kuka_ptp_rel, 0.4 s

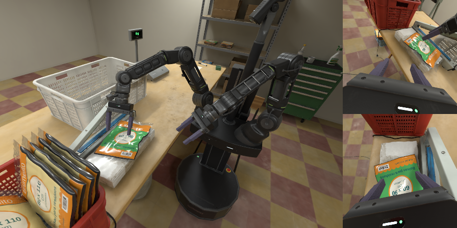R joints 26 11 -7 87 5 55 -54, 537 -478 148, 41 12 -90, 27 -96 0, 100. L joints -105 25 -62 124 41 12 151, 427 -176 183, 52 -53 -67, -64 -76 10, 72. Torso joints 531. Camera 958 -8 712, -73 -33 -59, -46 88 8

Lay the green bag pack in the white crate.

R: PTP_REL {A1 0.89, A2 -2.14, A3 -1.05, A4 11.02, A5 0.47, A6 -9.81, A7 0.89}
L: PTP_REL {A1 0.08, A2 0.04, A3 0.07, A4 -0.05, A5 0.02, A6 0.02, A7 -0.01}
